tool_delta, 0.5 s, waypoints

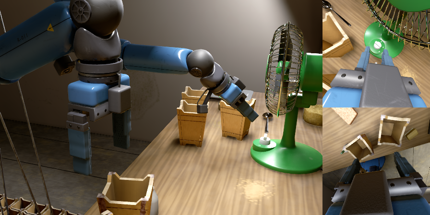R -91 256 521, 0 100 0, -47 0 -88, 94. L 261 353 981, 69 70 17, 24 0 -97, 35. Camera 1356, 0 32 95, 100 -1 0

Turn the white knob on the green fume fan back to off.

R500500538 L473500526
